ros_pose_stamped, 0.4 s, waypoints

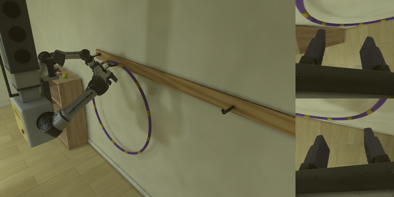R 600 -65 1398, 62 -27 -73, 28 -80 53, 62. L 624 260 1446, 62 29 -73, -28 -79 -54, 62. Base. Camera -251 -1353 1989, 63 64 -43, 73 -68 4
right_pose: {position: {x: 0.5997, y: -0.0651, z: 1.3980}, orientation: {x: 0.903, y: 0.226, z: 0.290, w: 0.223}}
right_gripper: {position: 0.0620}
left_pose: {position: {x: 0.6237, y: 0.2595, z: 1.4458}, orientation: {x: -0.903, y: 0.226, z: -0.284, w: 0.229}}
left_gripper: {position: 0.0620}
base: {forward: 0.0000, left: 0.0000, turn_left: 0.000}

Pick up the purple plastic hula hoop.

right_pose: {position: {x: 0.5922, y: -0.0474, z: 1.4427}, orientation: {x: 0.790, y: 0.320, z: 0.414, w: 0.320}}
left_pose: {position: {x: 0.6598, y: 0.2492, z: 1.4575}, orientation: {x: -0.790, y: 0.323, z: -0.407, w: 0.327}}
